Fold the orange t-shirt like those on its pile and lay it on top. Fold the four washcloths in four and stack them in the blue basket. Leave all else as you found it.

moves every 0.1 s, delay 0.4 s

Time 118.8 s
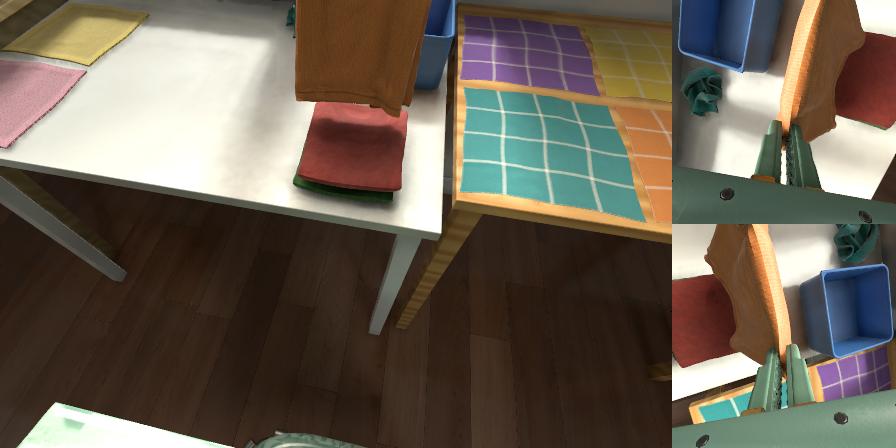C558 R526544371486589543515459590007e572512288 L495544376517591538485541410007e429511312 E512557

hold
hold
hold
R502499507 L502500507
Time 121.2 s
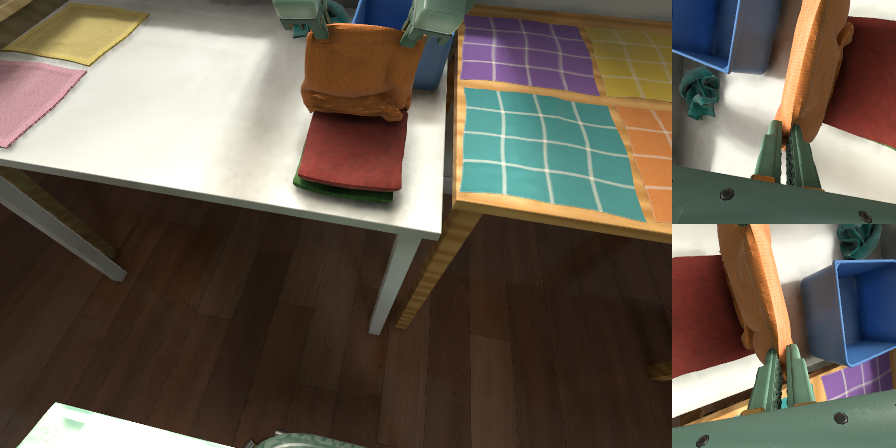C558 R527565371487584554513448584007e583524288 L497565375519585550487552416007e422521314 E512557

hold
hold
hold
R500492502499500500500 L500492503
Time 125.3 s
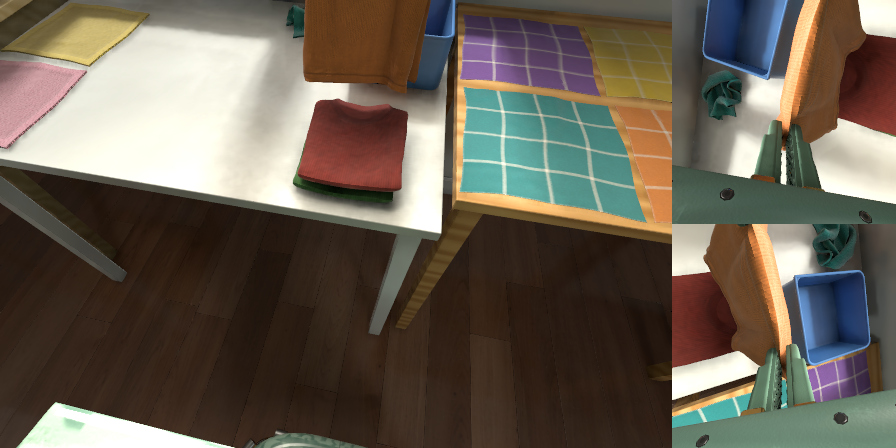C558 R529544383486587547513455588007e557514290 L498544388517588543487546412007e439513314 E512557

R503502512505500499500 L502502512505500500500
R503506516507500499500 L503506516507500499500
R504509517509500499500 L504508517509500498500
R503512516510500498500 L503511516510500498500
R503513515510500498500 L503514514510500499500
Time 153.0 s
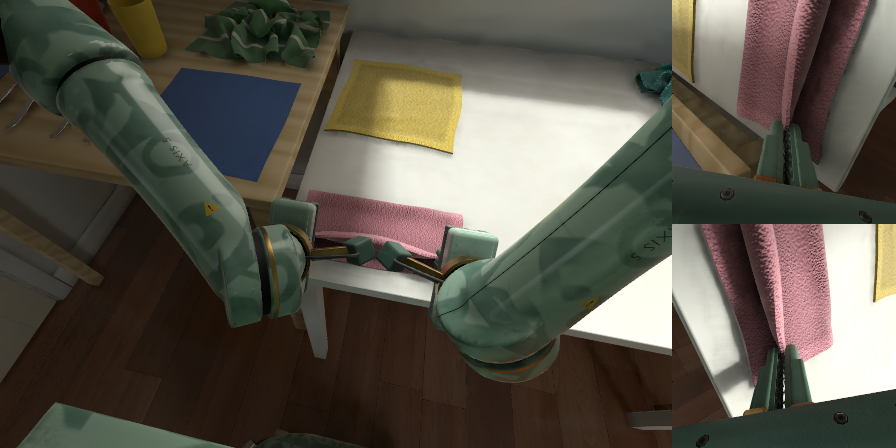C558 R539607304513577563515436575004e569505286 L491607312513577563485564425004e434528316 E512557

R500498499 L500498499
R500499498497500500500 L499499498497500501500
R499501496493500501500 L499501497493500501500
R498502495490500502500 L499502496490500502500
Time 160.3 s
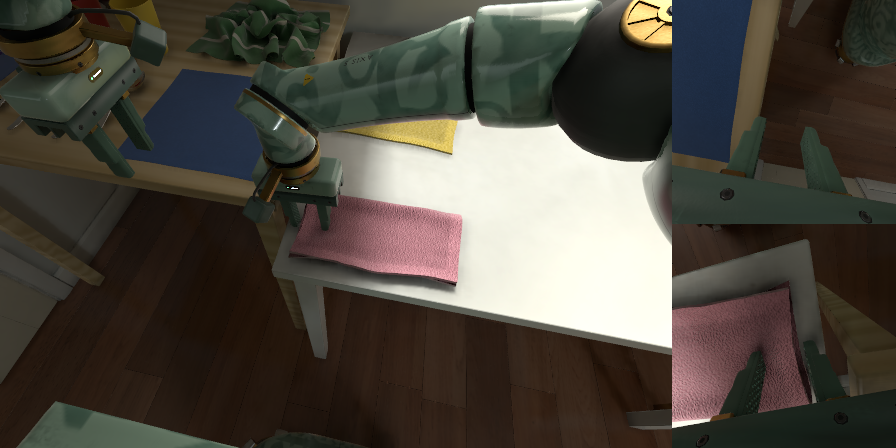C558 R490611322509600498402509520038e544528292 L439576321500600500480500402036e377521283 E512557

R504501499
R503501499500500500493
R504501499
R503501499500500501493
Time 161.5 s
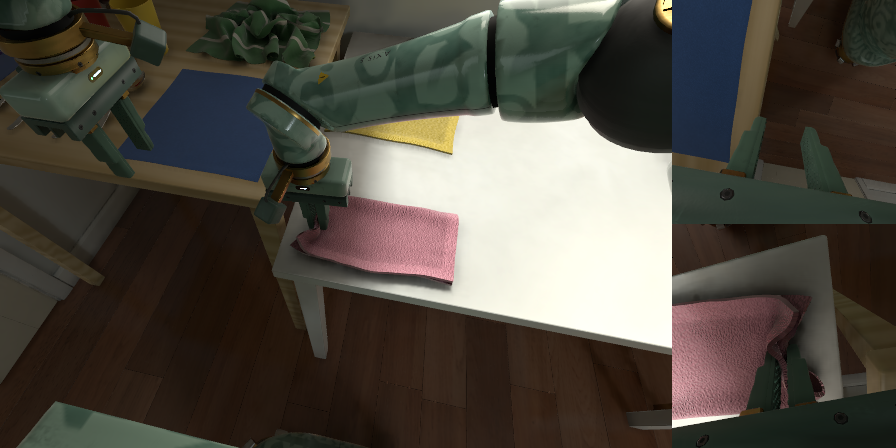C558 R494611321508600498402508520008e548527292 L439576321500600500480500402036e377521283 E512557

R506486498501500505500
R508481498502500508500
R509478498502500509500
R512478497502500510500
R515479496502500511500
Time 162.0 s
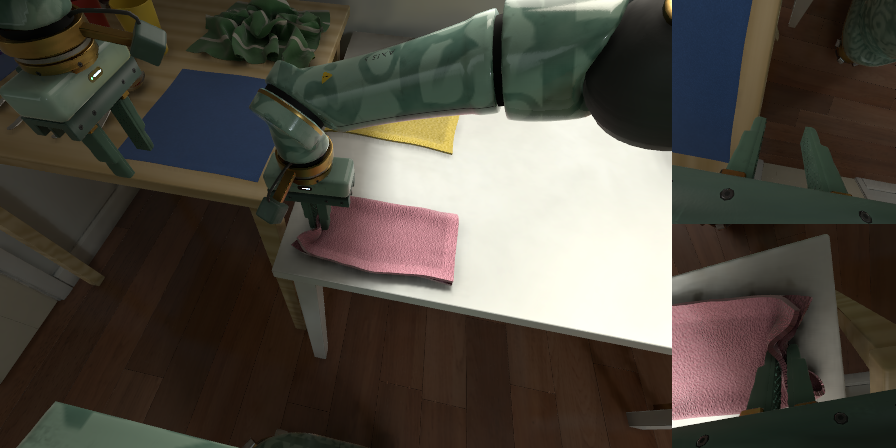C558 R494610321507600499402507520007e550526292 L439576321500600500480500402036e377520283 E512557

R518479496502500512500
R520480495502500512500
R521484495502500512500
R522487495502500513500
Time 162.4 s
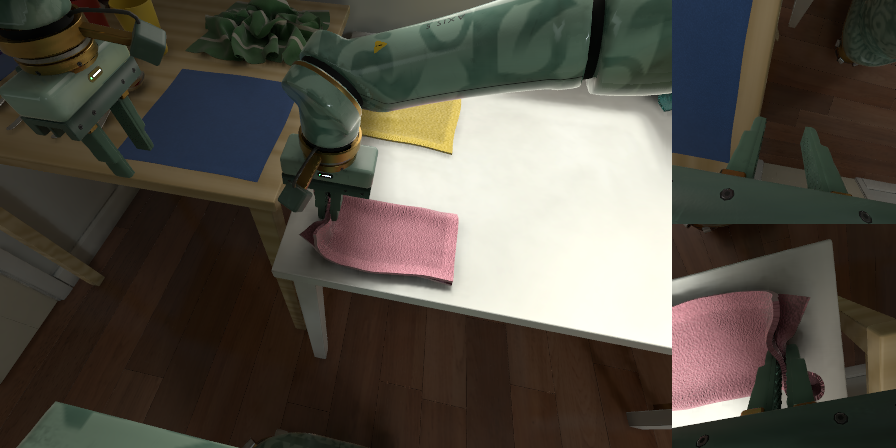C558 R498602320495600502402495520007e563521292 L439576321500600500480500402036e377520283 E512557

R523490494502500513500
R524492494502500514500
R523496494502500514500
R523499495502500514500
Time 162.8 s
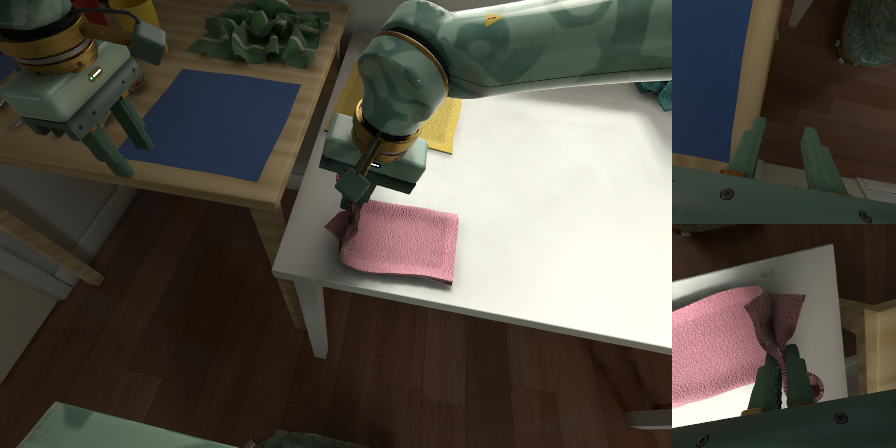C558 R507593318477597506405477519007e582519288 L439576321500600500480500402036e377520283 E512557

R523502495502500514500
R522505495503500513500
R521508495503500513500
R519509496502500513500
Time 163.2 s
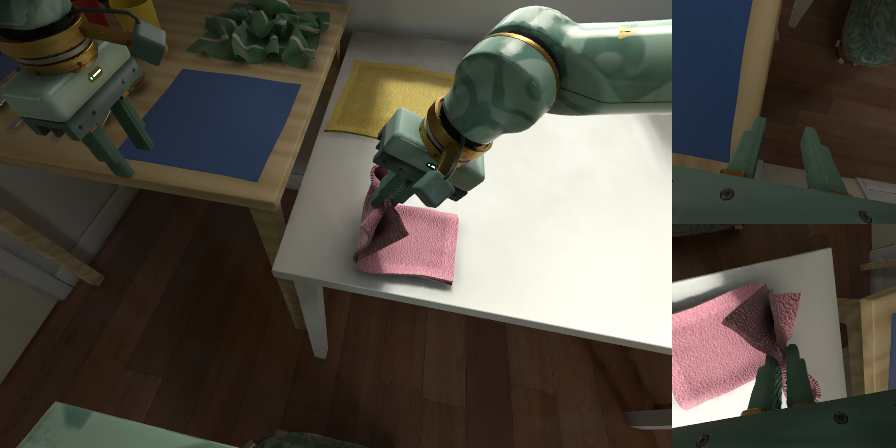C558 R517590316459591509411458518007e602523279 L439576321500600500480500402036e377521283 E512557

R518512496502500512500
R515514496502500511500
R513517496502500510500
R512518497502500510500
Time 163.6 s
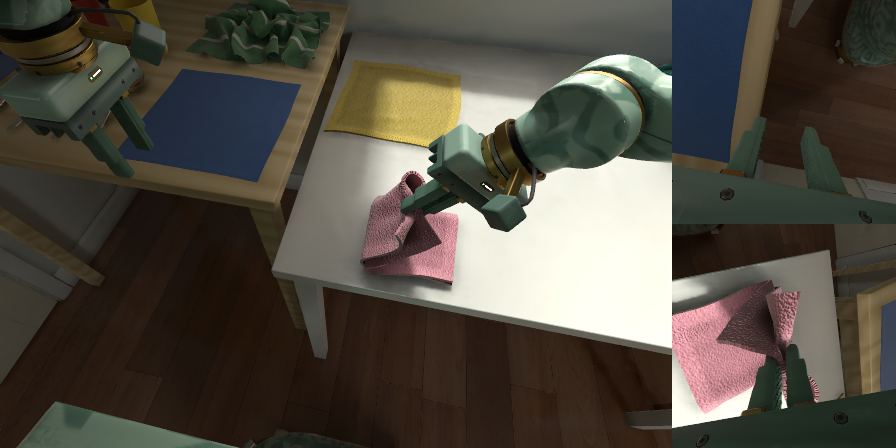C558 R526592314442580512421441516007e616533268 L439576321500600500480500402036e377521283 E512557

R511518498502500509500
R509516498501501507500
R505509498501501504500
hold
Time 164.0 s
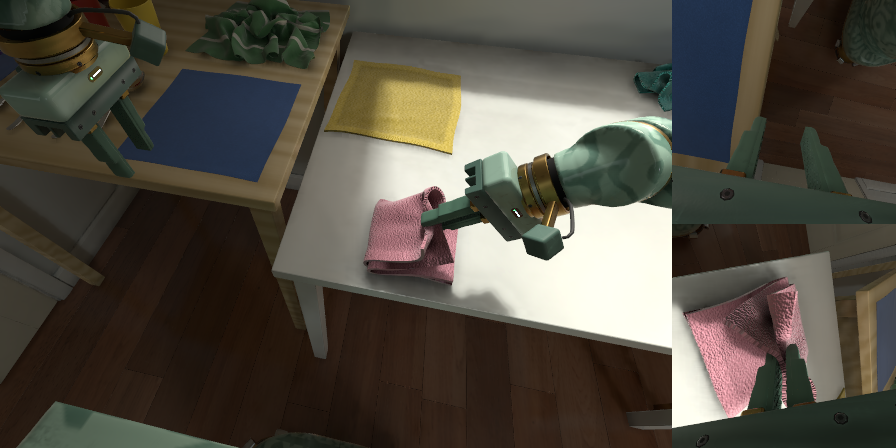C558 R533598313430569514432428514007e624543258 L439576321500600500480500402036e377520283 E512557

hold
hold
hold
hold
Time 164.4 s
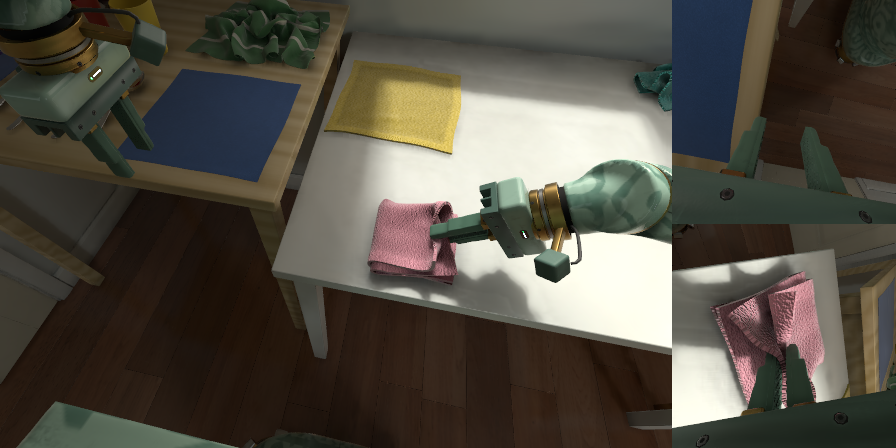C558 R537605312423562516439421513007e626551252 L439576321500600500480500402036e377520283 E512557

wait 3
R500499500500500500517
R500498500
R500499499499499497500
R502501499498499493500
R503502499498500490500e497484510
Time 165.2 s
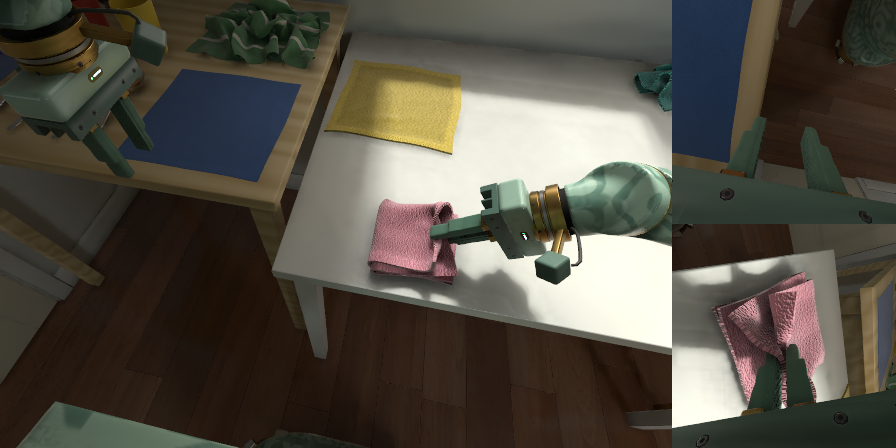C558 R537605312423562516440421512007e626551252 L439576321500600500480500402036e377520283 E512557

R504502499498500489500
R505502498498500488500
R505503498497500487500
R506502498497500486500
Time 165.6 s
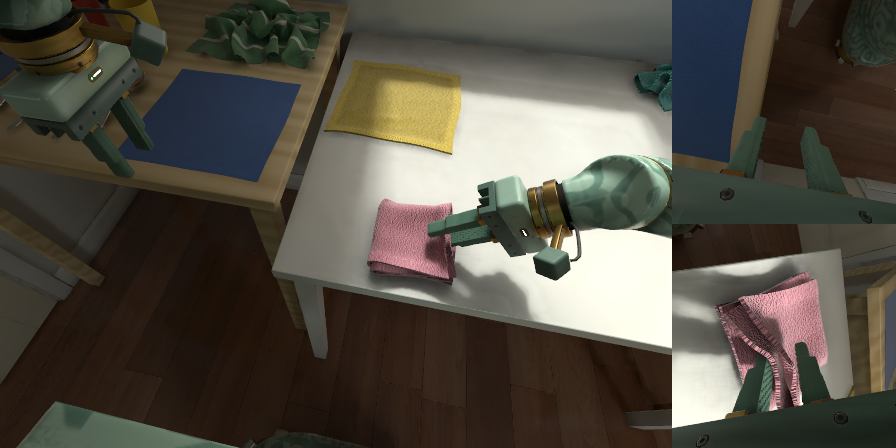C558 R538605312429569514433427514024e625547254 L439576321500600500480500402036e377520283 E512557

R507502498497500485500
R507502498497500484500
R507502499497500484500
R508502499497499484500
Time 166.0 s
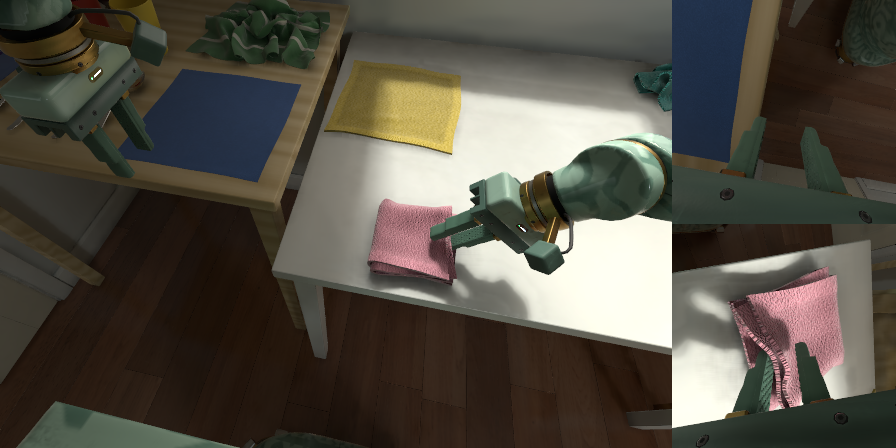C558 R540606311440579512422439516023e624542258 L439576321500600500480500402036e377520283 E512557

R509501498497499483500
R509501497497500483500
R511501497497500483500e482480516
R515500497497500484500e483480513
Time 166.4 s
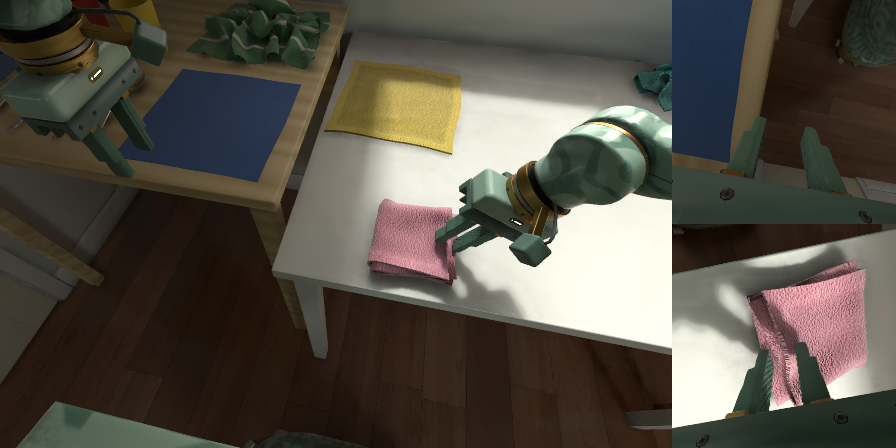C558 R543607311460591508411459518024e620535264 L439576321500600500480500402036e377520283 E512557

R517499497497500485503
R515498496497500488500
R511495497498500491505
R506485498499500495500
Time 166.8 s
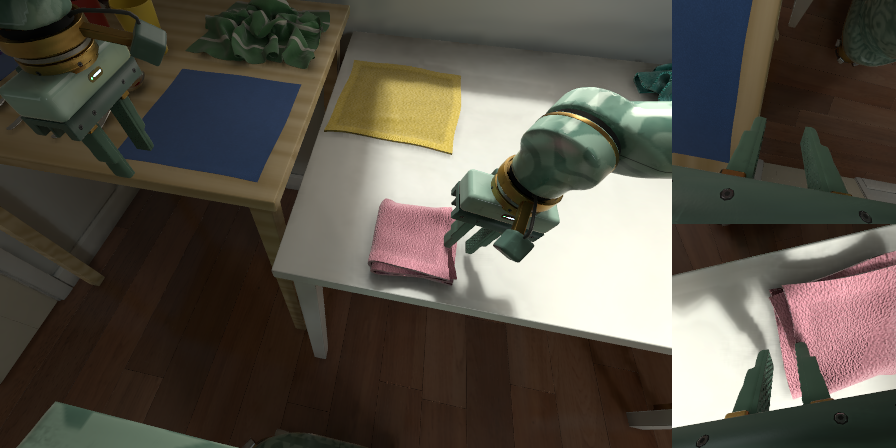C558 R547608310483599504403483519024e613527271 L439575321500600500480500402036e377520283 E512557

R503476499499500498504
R501469499
R500470499
R500481499
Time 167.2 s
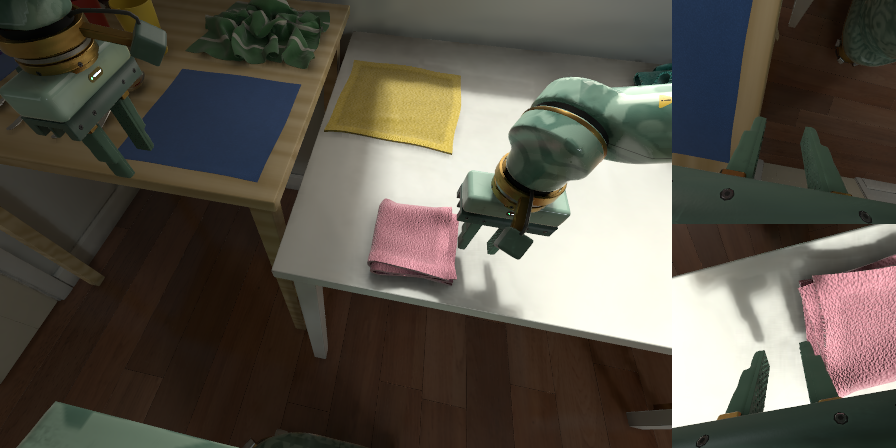C558 R553606309499600500402499520032e608521274 L439576321500600500480500402036e377520283 E512557

hold
hold
R500500500
R498499500
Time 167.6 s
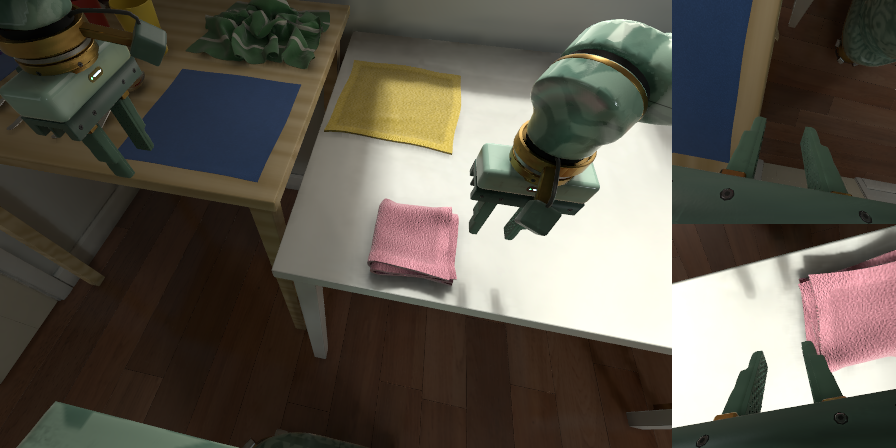C558 R553595308500600500402500520036e609514271 L439576321500600500480500402036e377520283 E512557

R489499503500500498500
R477500505500500495504
R467501507499500493500
R462501508499500493503
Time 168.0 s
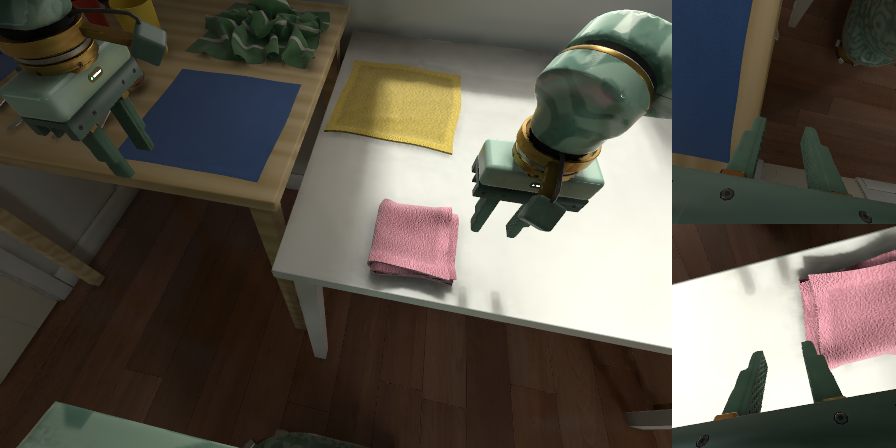C558 R553594308500600500402500520036e609513271 L439576321500600500480500402036e377520283 E512557

R461501509499500493500
R460503508499500493500
R461507507499500494500
R465510507
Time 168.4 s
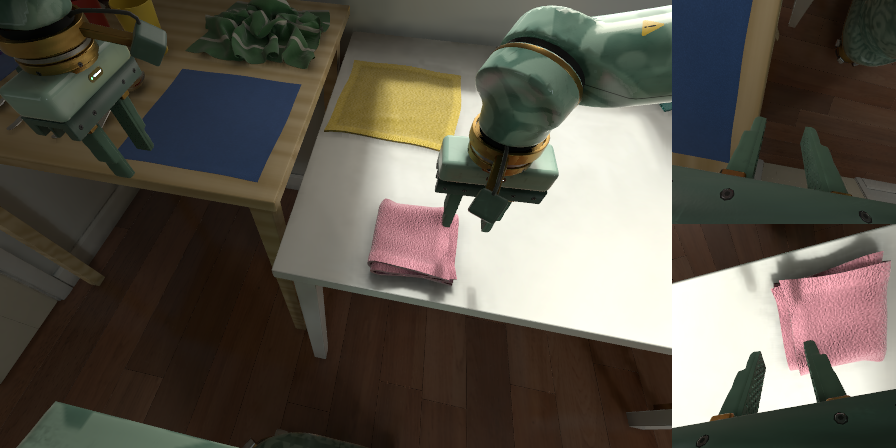C558 R543594311507600499402508520041e599512278 L439576321500600500480500402036e377520283 E512557

R472513506500500499500
R479515504
R488510502
R496503500
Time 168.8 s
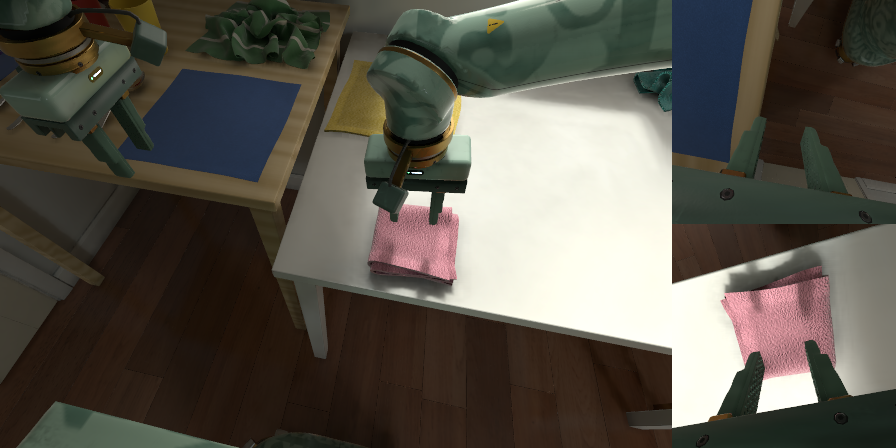C558 R526597315517599496404517520041e578513287 L439576321500600500480500402036e377520283 E512557

hold
hold
hold
hold
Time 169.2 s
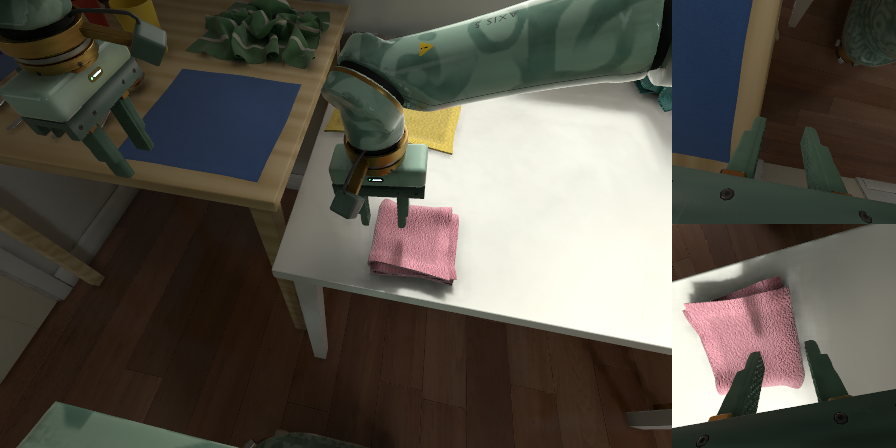C558 R518602316517598496404518520041e568518290 L439576321500600500480500402036e377520283 E512557

R500503500
R499507500
R499511500
R499512500
R499512500
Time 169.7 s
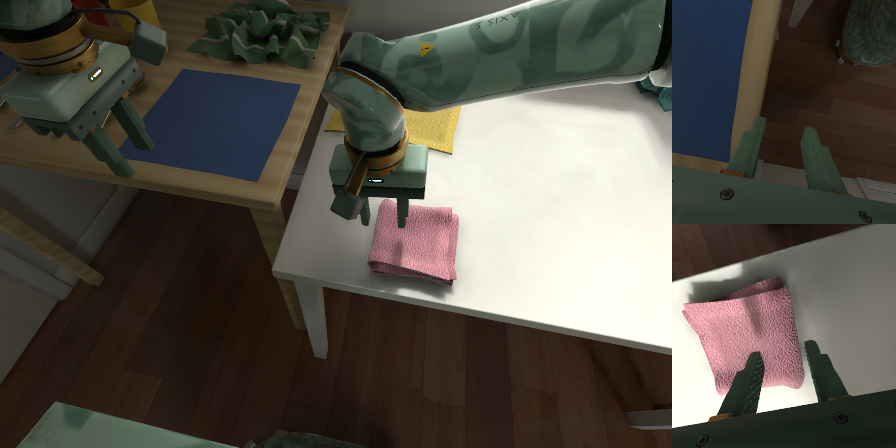C558 R518602316517598497404517520041e568518291 L439576321500600500480500402036e377520283 E512557

R499513499
R499511499
R499509500
hold
